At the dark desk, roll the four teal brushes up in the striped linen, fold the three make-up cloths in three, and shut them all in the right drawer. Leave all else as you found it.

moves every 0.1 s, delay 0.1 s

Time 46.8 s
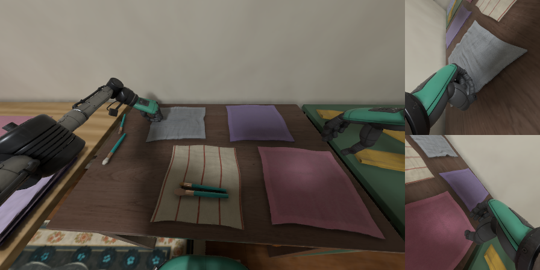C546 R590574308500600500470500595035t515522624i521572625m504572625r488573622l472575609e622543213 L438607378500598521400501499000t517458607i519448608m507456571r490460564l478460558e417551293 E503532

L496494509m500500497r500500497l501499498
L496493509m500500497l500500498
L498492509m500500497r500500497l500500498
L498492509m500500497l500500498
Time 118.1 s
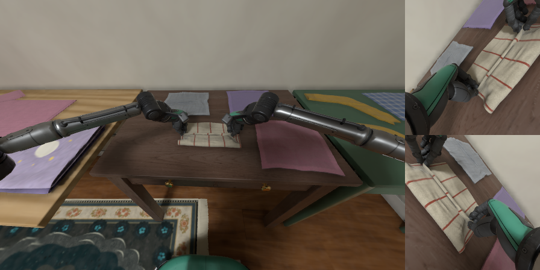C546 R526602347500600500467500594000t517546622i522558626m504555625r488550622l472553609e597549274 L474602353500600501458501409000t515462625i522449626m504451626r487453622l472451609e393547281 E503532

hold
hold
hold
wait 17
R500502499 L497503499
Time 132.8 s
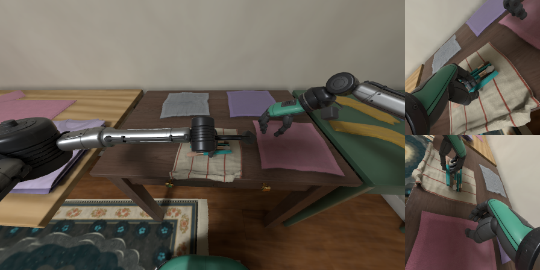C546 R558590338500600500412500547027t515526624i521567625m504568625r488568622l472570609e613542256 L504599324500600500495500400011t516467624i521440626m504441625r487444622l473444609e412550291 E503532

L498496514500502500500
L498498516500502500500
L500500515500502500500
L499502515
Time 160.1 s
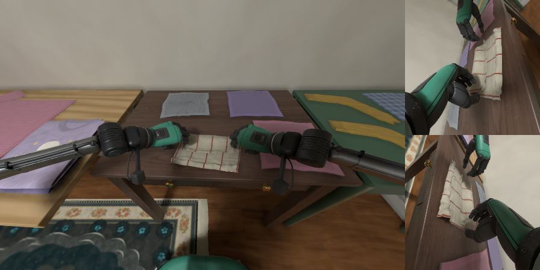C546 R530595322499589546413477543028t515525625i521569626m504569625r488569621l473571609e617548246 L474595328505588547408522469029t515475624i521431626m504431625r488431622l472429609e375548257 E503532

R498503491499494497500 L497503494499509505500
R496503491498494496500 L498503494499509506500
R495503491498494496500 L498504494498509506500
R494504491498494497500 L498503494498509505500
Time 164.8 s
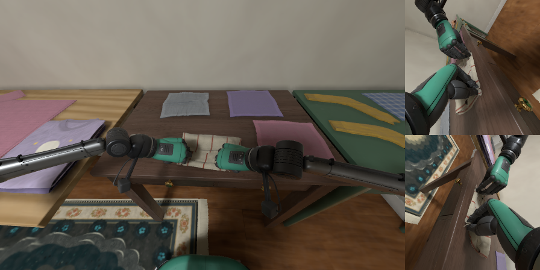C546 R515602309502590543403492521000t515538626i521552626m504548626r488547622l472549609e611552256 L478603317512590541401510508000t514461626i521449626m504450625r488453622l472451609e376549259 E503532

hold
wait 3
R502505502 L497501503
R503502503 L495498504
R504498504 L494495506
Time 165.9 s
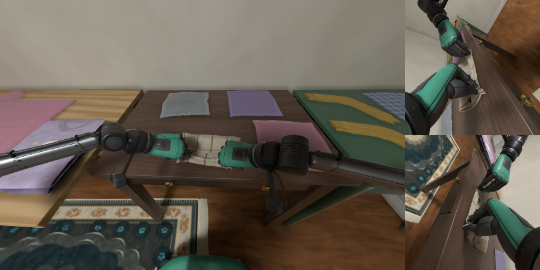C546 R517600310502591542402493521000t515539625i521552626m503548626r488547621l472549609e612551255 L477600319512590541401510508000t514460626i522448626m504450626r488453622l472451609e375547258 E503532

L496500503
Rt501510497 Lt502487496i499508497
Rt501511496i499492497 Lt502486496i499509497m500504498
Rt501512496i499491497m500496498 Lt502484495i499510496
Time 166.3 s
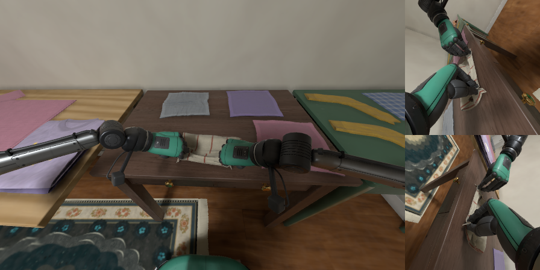C546 R518599310502591542403493521000t515539625i521553627m504548626r488547621l472549609e613550254 L476599319512590541401510508000t514460626i522449626m504450626r488453622l472451609e375547258 E503532

Rt501514496 Lt502482494m500504498
Rt501514495i499490496 Lt502482494i498511496m500505498
Rt501515495i499489496 Lt502482494
hold
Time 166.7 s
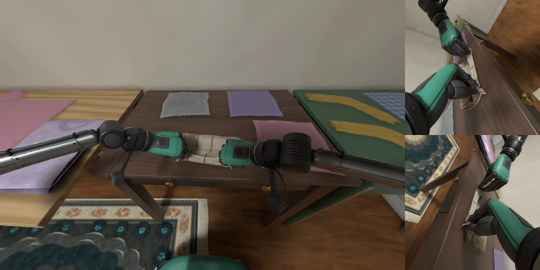C546 R518599310502591542403493521000t515540625i521554627m503548626r488547621l472549609e613550254 L476599319512590541401510508000t514459626i523448626m504450626r488453622l472451609e375547258 E503532

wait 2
R500499505499500500500 L497500505498500501500
R501496510498500500500 L498497508497500501500e507496514
R501492515496501501500 L499493512497499501500
R502490518495502501500 L499492514496499502500
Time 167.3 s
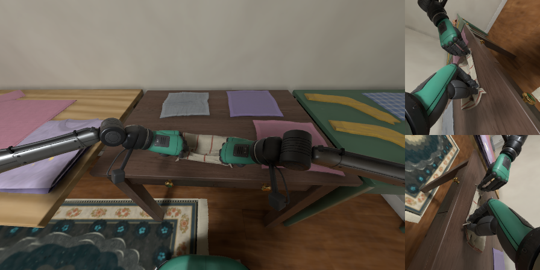C546 R518598311502591541402493521000t515540625i521554627m503548626r488547621l472549609e612549255 L476598320511591540401509507000t514459626i523448626m503450626r488453622l472451609e376547260 E503532

R503489519494502501500 L499491515495499502500
R503490520494502502500 L499492516494498502500
R503492519493503502500 L499494517493497502500
R503493518493503501500 L500495517492497501500
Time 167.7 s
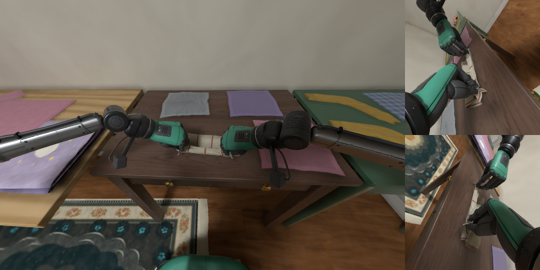C546 R519593318501594534403493524000t515540625i521554627m503548626r488547621l472549609e611548258 L477594325509593534400508505000t514459626i523448626m503450626r488453622l472451609e378546264 E503532

R503494518493503501500 L500496516492497501500
R503495518493503501500 L499497515492496501500
R503496517493503501500 L499498515492496501500
R503497516492503501500e506492493 L500499515492496501500
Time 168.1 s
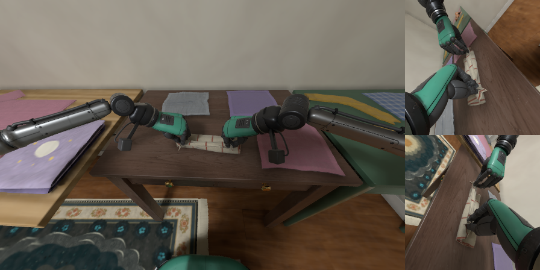C546 R520590324501597525404493529000t515541625i521554627m503548626r488547621l472549609e608547262 L477591330506597525400507499000t514459626i523448626m503450626r488453622l472451609e382546270 E503532

R503499517492503501500e506492494 L500500516493497501500
R503500518492503501500 L500501516493497502500
R503501518493503500500 L500502517492497502500
R503499518493503500500 L501501517492497502500
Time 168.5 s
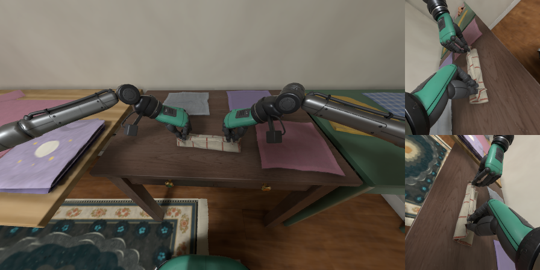C546 R521589329500599515406495533000t515541625i521554627m503549626r488547621l472549609e605545267 L478590335504599515400505494000t514459626i523448626m503450626r488453622l472451609e387546275 E503532

R503500517492503500500 L500501517492497502500
R503500517492503501500 L500501517492497502500
R504501517492503501500 L500502517492497502500
R504502517492503500500 L501503516492497502500e520491516
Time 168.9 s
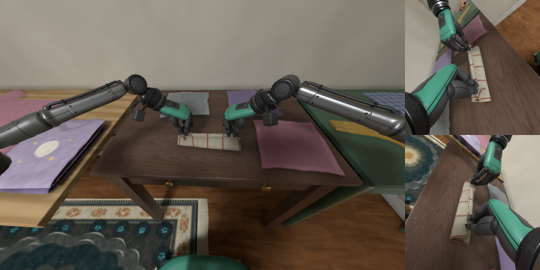C546 R522589335500600504407499537000t515541625i521554627m503549626r488547621l472549609e601545271 L479590340502600505401502489000t514459626i523448626m503450626r488453622l472451609e393546281 E503532

R503504518492503500500 L500504516492497502500
R503506518493503500500 L500505516492496501500
R503509517493503500500 L500508516492496501500
R503510517492503500500 L500509516492497501500
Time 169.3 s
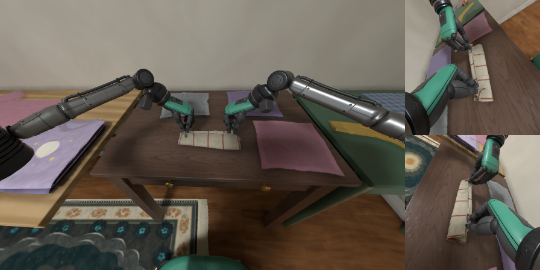C546 R523590341499600494409502540000t515541625i521554627m503549626r488547621l472549609e596546276 L480591346500600494401499485000t514459626i523448626m503450626r488453622l472451609e399546286 E503532

R504511518492503500500 L500510516492497501500
R504512518492503500500 L500511515493497501500
R504513516493502500500 L500513514493497501500
R503514514494502500500 L500514513494498502500
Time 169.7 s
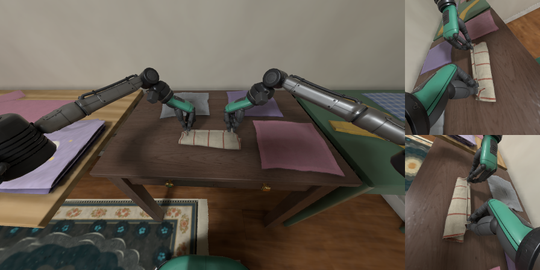C546 R524593346499599483410506544000t515541625i521554627m503549626r488547621l472549609e590547280 L481594350500599483402497481000t514458626i523448626m503450626r488453622l472451609e407547290 E503532

R503513512496502499500 L499512511495498502500
R502510510497502499500 L499509508497498501500
R502507506 L498506505
hold
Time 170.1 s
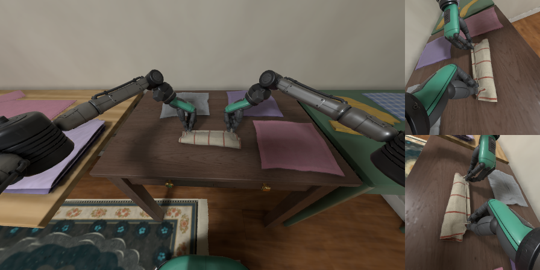C546 R525597350498597477411509545000t515541625i521554627m503549626r488547621l472549609e585548283 L481597353499597477403494478000t514458626i523448626m503450626r488453622l472451609e413548292 E503532

L498503503
R501502503
hold
hold
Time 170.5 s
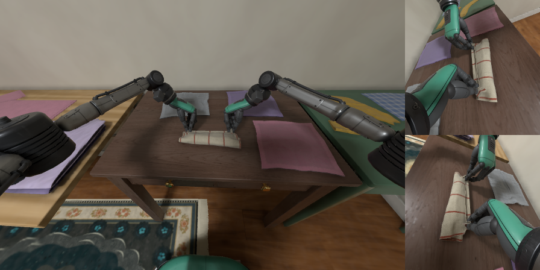C546 R525598350498597476411510545000t515541625i521554627m503549626r488547621l472549609e585548283 L481598354499597477403494478000t514458626i523448626m503450626r488453622l472451609e414549292 E503532

hold
R502503504 L497503504
Rt501510496i500492497m501498498r499503501l500502501 L497504505t502487496i498508497m501502498r499498500l500497500
R502503505t500498499i500502499m500508499r499511501l499510501 L497504506t501500499i499497500m500493499r499489501l499492501
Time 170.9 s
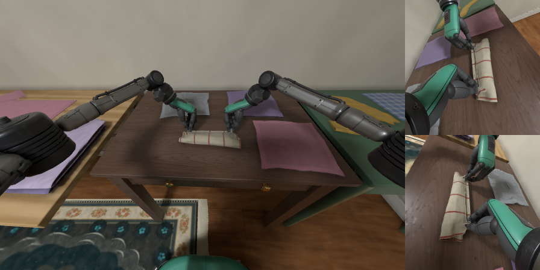C546 R525598350498597476411510546000t515541625i521554627m503549626r488547621l472549609e585548283 L481598354499597477403494478000t514458626i523448626m503450626r488453622l472451609e414549292 E503532

R503503505t500488500i500512500m501513500r499517501l500516500 L496504506t501512499i499493498m500485499r500485500l500482500
R502503506t499484500i499512498m500515499r500516500l501517499 L497503506t501516499i499485500m500484500r500484500l500485500
R501502505m500512500r501510499l501511499 L499503505t501516498i499489497l501491499
R499502504i500504499r501506499l501506500 Lt500508499i499490499r500494500l501494499
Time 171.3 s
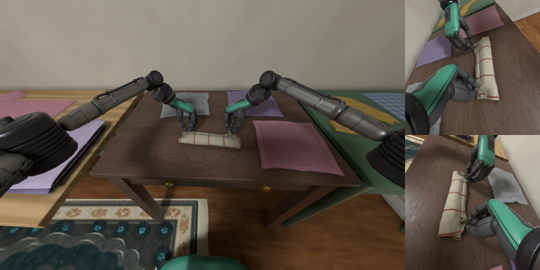C546 R526598351499597476412510546015t515532624i521563626m504561626r487562622l472564609e584548283 L480598355499597477403494477012t515466625i521442626m504437625r487439622l472436610e415549293 E503532

R499502503t500498500 L499502503t500502500i500497500
Rl500501500 Ll500497500
hold
hold
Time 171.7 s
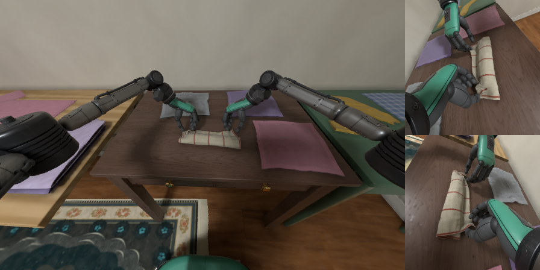C546 R526599352499597476412510546026t515526624i521567625m504568625r488568621l473570609e584548284 L480598355499597477403494478027t515474624i521433625m504433625r487433622l473431609e415549293 E503532

hold
hold
L500502504
hold
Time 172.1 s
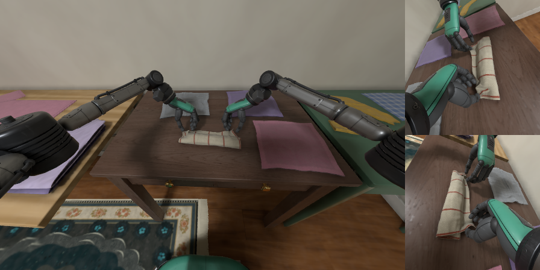C546 R526599352499597476412510546026t515526624i521567625m504568625r488568621l472570609e584548284 L480598355499597477403494478026t515474624i521433626m504433625r487433622l472430609e415549293 E503532

hold
hold
hold
hold
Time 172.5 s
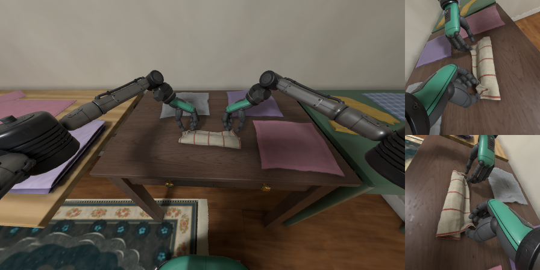C546 R526599352499597476412510546026t515526624i521567625m504568625r488568621l472570609e584548284 L480598356499597477403494478026t515474624i521433626m504433625r487433622l472430609e415549293 E503532

R500501506 L499502506
R501501509 L498501509
R501500511 L498500512
R502499510 L497499512
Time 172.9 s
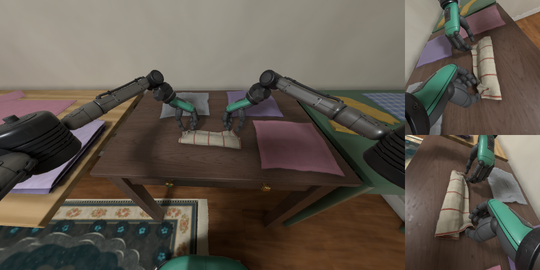C546 R526598353499597476412510546026t515526624i521567625m504568625r488568621l472570609e583548284 L480598357499597477403494478026t515474624i521433626m504433625r487433622l472430609e417548294 E503532

R503497508502501500500 L498497510502500500500
R503496505504501499500 L498495507504499500500
R503494503505501499500 L497494505505498500500
R503493503505501499500e528494485 L496493504504498500500
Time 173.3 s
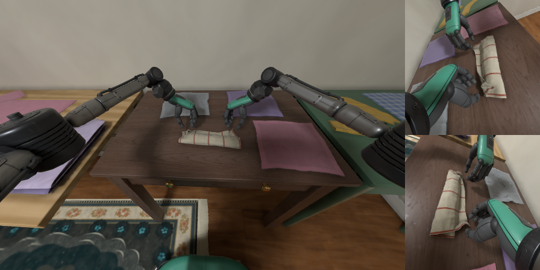C546 R528597355499598479412509547026t515526624i521567625m504568625r488568621l472570609e583547284 L479597359499598479403494477026t515474624i521433626m504433625r487433622l472430609e418548294 E503532

R503492503504502500500 L496492504504498500500
R502492503504502500500 L497491503504498500500e486488497
R502490502504501500500 L496490503505498500500
R502489502505501499500 L496489502505498500500
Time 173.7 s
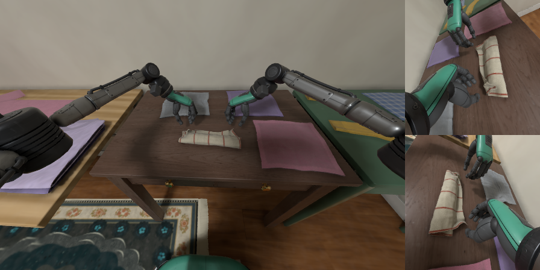C546 R529593355499599485413506549026t515526624i521567625m504568625r488568621l472570609e587545282 L478592360500599485404496474026t515474624i521433626m504433625r487433622l472430609e412546292 E503532

R500489502504501499500 L496488502504498500500
R500490502503501500500 L496490502503499500500
R500492502502501500500 L497493502502499500500
R500495502502501500500 L498495502502499500500
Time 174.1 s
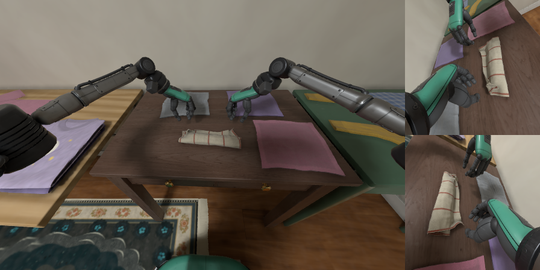C546 R530588356500600491414504550026t515526624i521567625m504568625r488568621l472570609e590543281 L477587360500600492404497471026t515474624i521433626m504433625r487433622l472430609e408543291 E503532

R499498503
hold
hold
R499502502 L499502503
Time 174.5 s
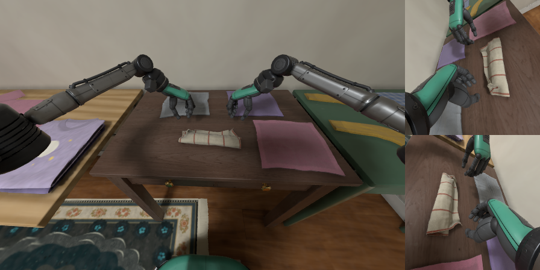C546 R530586356499600493414503551026t515526624i521567625m504568625r488568621l472570609e591543280 L477585360500600494405498470026t515474624i521433626m504433625r487433622l472430609e406543290 E503532

hold
hold
R497501501500502500500t500494500i500506500m500506500r500506500l500506500 L496501503500501500500t500502500i500498500m500498500r500498500l500498500
R494500499501505501500t500489500i500511500m500511500r500511500l500512500 L494501503
R489499497503509501500t500484500i500516500m500516500r500516500l500515500 L490500504501501500500i500499500
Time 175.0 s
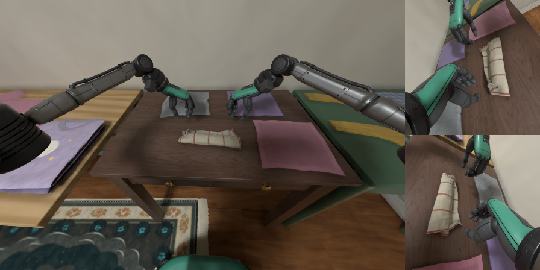C546 R530585355499600493415503552028t515525624i521569625m504569625r488569622l472571609e591543280 L476585360500600494404498471027t515474624i521432626m504432625r487432622l472430609e406543290 E503532

R486499495504511502500t500482500i500517500m500517500r500515500l501514500 L489499504501502500500
R485498494504513502500t500483500i500516500m500516500r500516500l501513498 L486499504502502500500
R485499494504514502500 L486499504502502499500
R485500494504515502500l500506498e523495480 L485500505502502499500
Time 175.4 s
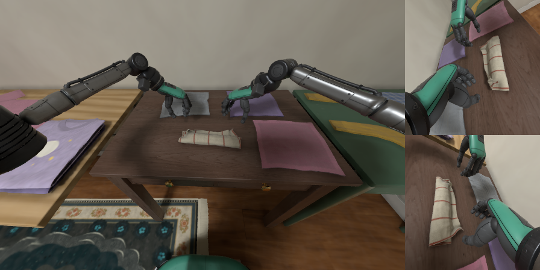C546 R525584353497600499423498564069t515505625i521589625m504589626r488588622l473590609e595542277 L472584361499600496404498473030t515475624i521431626m504431625r487431622l472428609e404543289 E503532

R484500494504515502500l499503499e521494482 L485500505502502500500
R485500493504515502500 L486500505502502500500
R485501493504514502500 L486500504501502500500
R485501494505514502500 L485500505501502500500
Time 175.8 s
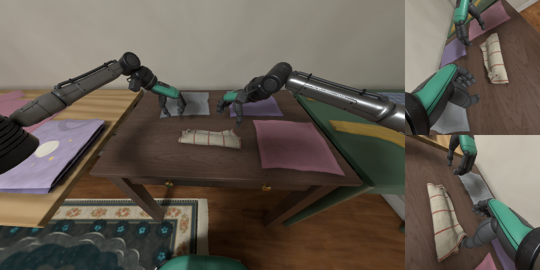C546 R520583350494600506438492578080t515499624i521594625m504594625r488594622l472595607e597541276 L467584361500600499403500475030t515475624i521431626m504431625r487431622l472428609e402543288 E503532

R485502494504515502500 L485500505502502500500
R485503494504515502500 L486501505502503500500
R486503495504515502500 L485501505502503500500e494492497
R486503495504514501500 L485502505502502500500
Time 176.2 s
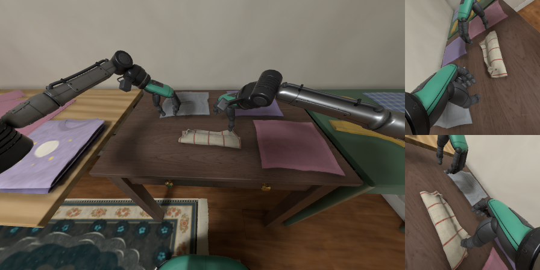C546 R514583347493599514456485588080t515499624i521594625m504594625r488594622l472596607e597542276 L461583362500600502402501478030t515475624i521431626m504431625r487431622l472428609e400543286 E503532

R486502495505514501500 L485501505502502500500
R485503494505514501500 L486502505502502500500
R485505494505515500500 L485502505502502500500
R484507494504515500500 L485502505502502500500
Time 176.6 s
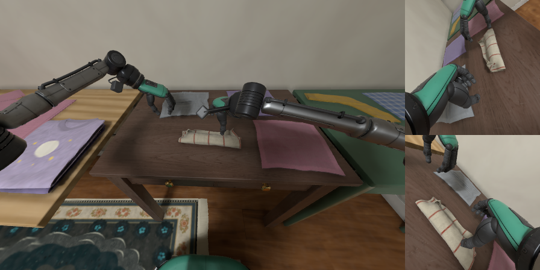C546 R509583344494597522475478594080t515499624i521594625m504594625r488594622l472596607e593545279 L456583363500600505402501481030t515475624i521431626m504431625r487431622l472428609e398542285 E503532

R484508494504515500500e496504501 L485502505502503500500
R485510494505515500500e496504501 L485502505502503500500
R487511495505514500500 L486502506502502500500
R490513497505514500500 L486502506502502500500
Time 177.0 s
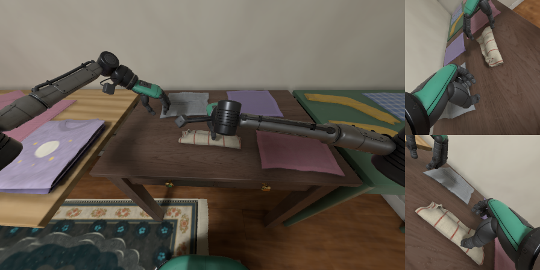C546 R503585341499596529495471596080t515499624i521594625m504594625r488594622l472596607e584548283 L450583364501600508401502485030t515475624i521431626m504431625r487431622l472428609e397543284 E503532

R493515499504513500500 L487502506502502500500
R496522501503509500500 L488502505502503501500
R498528504 L490503505503503501500
R499528505 L492503505503503500500
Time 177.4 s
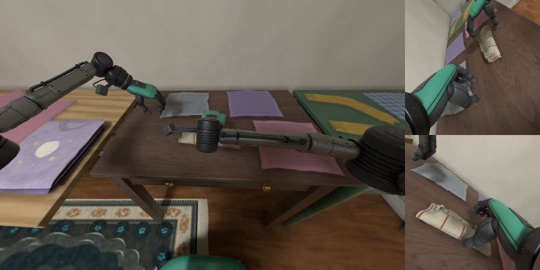C546 R501591340504594534512466593080t515499624i521594625m504594625r488594622l472596607e577553286 L445583365501599511401502488030t515475624i521431626m504431625r487431622l472428609e396543283 E503532

R499523504e516503492 L494503504
R499515503 L496503504500501500500
hold
hold
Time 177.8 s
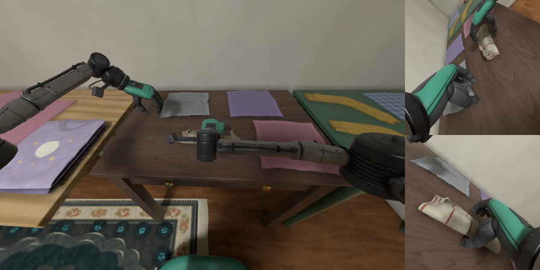C546 R501599340504594534512465593080t515499624i521594625m504594625r488594622l472596607e576556285 L443583366501599514400502491030t515475624i521431626m504431625r487431622l472428609e395544283 E503532

hold
R499504503499500499500t500503500i500497500m500497500r500497500l500498501
R499504503498500499500t500508500i500491500m500492500r500492500l500493502
R499505503497500500500t500512500i500488500m500488500r500488500l500489502
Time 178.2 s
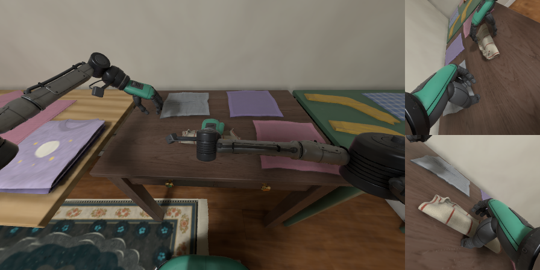C546 R501599340504594533512467593077t515500624i521592625m504592625r488593622l472595607e576556285 L443583366501599514400502491030t515475624i521431626m504431625r487431622l472428609e395544283 E503532

R499505504496500501500t500512500i500488500m500488500r500488500l500490501
R499504503495500501500t500511500i500488500m500488500r500488500l500489500
R499503503495500501500t500510500i500488500m500488500r500488500l500487500 L499501503
R499503503496500500500t500510500i500495500m500495500r500495500l500494500
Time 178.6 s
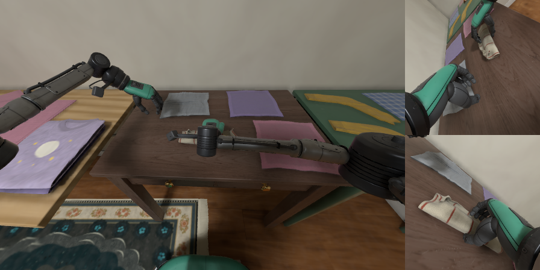C546 R501600341503596528512472595047t515514624i521576625m504577626r488578622l472580609e576556285 L443583366501599514400502491030t515475624i521431626m504431625r487431622l472428609e395543283 E503532

R499504504496500500500t500508500i500495500m500494500r500495500l500494500
R499504503497500500500t500501500m500498500r500493500l500494500
R498503503498500500500t501505499i500494499m500495499r500491500l500492500
Rt501507498i500493499m500495499r500492500l500493500
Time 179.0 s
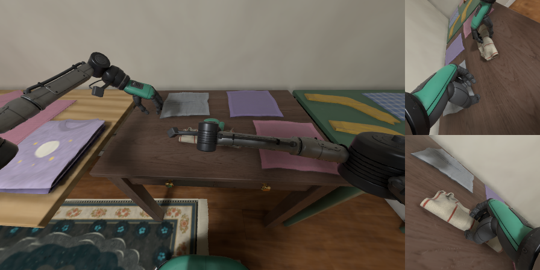C546 R501601341503597523512477596034t515521625i521570625m504571626r488569622l472570609e575556285 L443583366501599514400502491030t515475624i521431626m504431625r487431622l472428609e395543283 E503532

hold
Rt500506499
R499503502i500496500m500498500r500497500l501498500
Rt500503500i500497500
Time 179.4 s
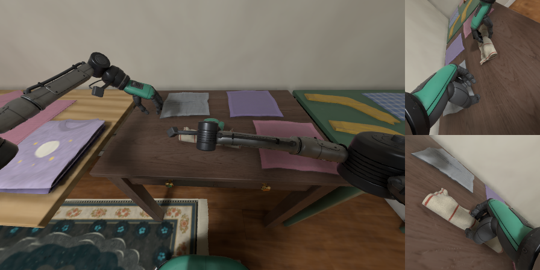C546 R501601341503597523512477597025t516526623i521566625m504566625r488563622l472565609e575556286 L443583366501599514400502491030t515475624i521431626m504431625r487431622l472428609e395543283 E503532

Rt500501500r500497500l500498500
Rm500499500r500497500l500498500
Rl500498500
Rt500500501l500498500
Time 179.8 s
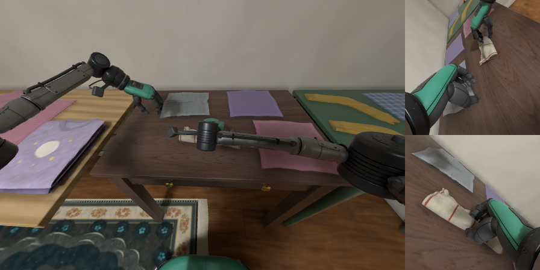C546 R501601341503597523512477597023t515526624i521564625m504564625r487560622l472562609e575556286 L443583366501599514400502491030t515475624i521431626m504431625r487431622l472428609e395543283 E503532

Rt500499500
Rr500498499
Rm500499500l500499500
Rt500501500
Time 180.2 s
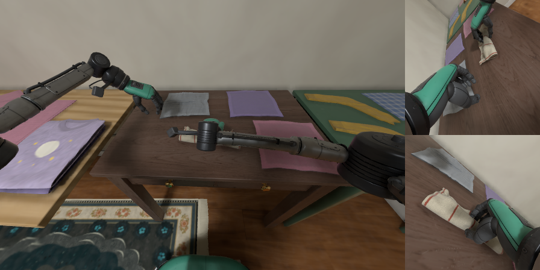C546 R501601341503597523512477596024t515525624i521563625m504564625r487559622l472561609e575556285 L443583366501599514400502491030t515475624i521431626m504431625r487431622l472428609e395543283 E503532

hold
hold
R499502502499500500500t500505500i500497500m500499501
R499500502498500501500t500508499i500496499m500498500
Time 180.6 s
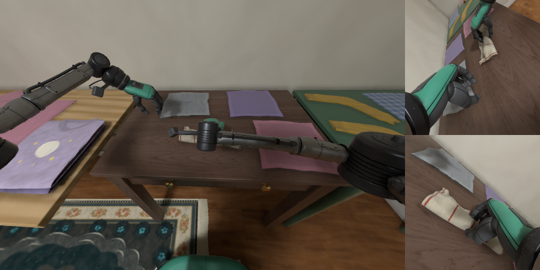C546 R501601341503597523512477597023t515525624i521563625m504563625r487559622l472560609e575556286 L443583366501599514400502491030t515475624i521431626m504431625r487431622l472428609e395543283 E503532

R499498502497500501500t500508498i500496499
R498496502496500500500i500496499m500497499r500497500l500498500
R498494502496500500500t500504500m500498500
R498494501496500501500t500501500i500498500m500499500
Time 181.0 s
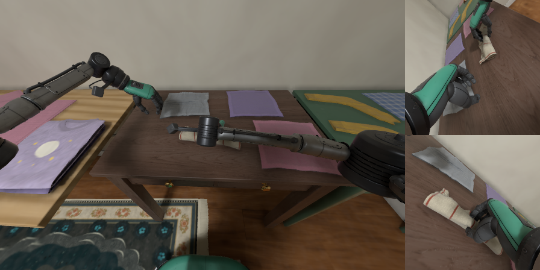C546 R501599341503598519512481597017t515529623i521561625m504561625r487558622l472559609e575555286 L443583366501599514400502491030t515475624i521431626m504431625r487431622l472428609e395543283 E503532

R499494501496500501500
R499495500495500501500t500502500r500498500l500499500
R498496500495499500500t500502500
R498496500495499500500
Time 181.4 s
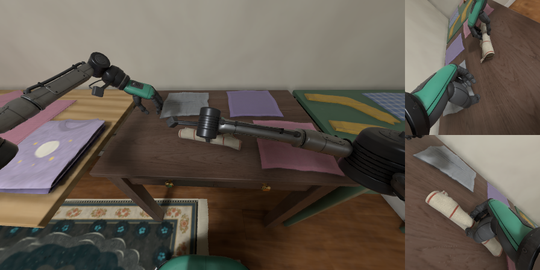C546 R501597340501599513512487598018t515527624i521561625m504560625r487557622l472558609e575553286 L443583366501599514400502491030t515475624i521431626m504431625r487431622l472428609e395543283 E503532

R498497500495500501500t500502500r500498499l500499500
R499497500495500501500
R498498499495500501500
R498498500496500500500m500499500
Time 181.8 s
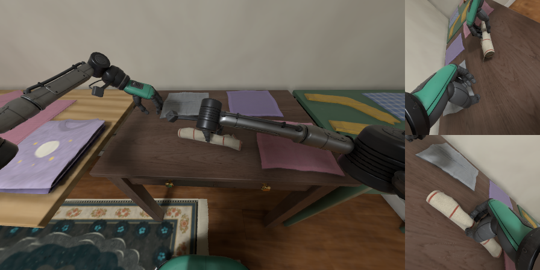C546 R501595339501600506512494599019t515527625i521561625m504560625r487556622l472557609e575552286 L443583366501599514400502491030t515475624i521431626m504431625r487431622l472428609e395543283 E503532

R498499499495500500500
R499499500495500501500
R499499500495499501500
R499499500495499501500
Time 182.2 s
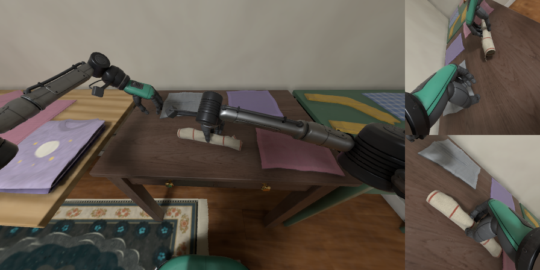C546 R501593337500600500512500599018t515527625i521561625m504559625r487556622l472557609e575552287 L443583366501599514400502491030t515475624i521431626m504431625r487431622l472428609e395543283 E503532

R498499500495500500500i500498500e518494494
R498499500495500500500
R498499500496500501500r501498500l500499500
R499500499496500501500
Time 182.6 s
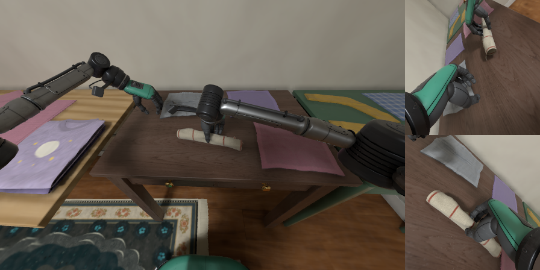C546 R501592336500600493511507599018t515527625i521561626m504559625r487556622l472557609e574550287 L443583366501599514400502491030t515475624i521431626m504431625r487431622l472428609e395543283 E503532

R499500499495500501500
R498500500495499500500
R498500500495499500500
R498501500496500500500
